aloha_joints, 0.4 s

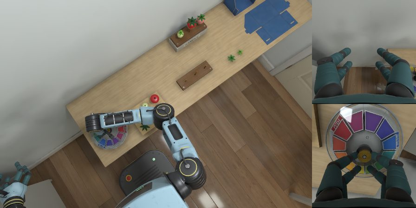R joints 56 18 -73 88 57 -93 -40, 454 -30 69, 0 0 -100, -24 97 0, 24, tips 18 -19 131, 19 21 131, -19 15 130, -19 -15 130. L joints 13 12 21 143 24 -104 87, 470 329 323, 82 0 -58, 0 -100 0, 58, tips 19 37 131, 19 -37 131, -19 -37 131, -19 37 131. Torso joints 743. Base. Camera 226 -184 1213, 15 -12 -98, -59 -81 1
[0.221, 0.207, 0.375, 2.503, 0.414, -1.815, 1.518, 0.52, 0.019, 0.037, 0.131, 0.019, -0.037, 0.131, -0.019, -0.037, 0.131, -0.019, 0.037, 0.131, 0.975, 0.308, -1.271, 1.532, 1.001, -1.632, -0.691, 0.22, 0.018, -0.019, 0.131, 0.019, 0.021, 0.131, -0.019, 0.015, 0.130, -0.019, -0.015, 0.130, 0.743, 0.000, 0.000, 0.000]

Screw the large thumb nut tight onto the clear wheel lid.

[0.220, 0.206, 0.374, 2.504, 0.414, -1.815, 1.518, 0.52, 0.019, 0.037, 0.131, 0.019, -0.037, 0.131, -0.019, -0.038, 0.130, -0.019, 0.038, 0.130, 0.842, 0.324, -1.116, 1.592, 0.876, -1.724, 0.215, 0.09, 0.018, -0.018, 0.131, 0.019, 0.017, 0.130, -0.019, 0.017, 0.130, -0.019, -0.017, 0.130, 0.743, 0.000, 0.000, 0.000]
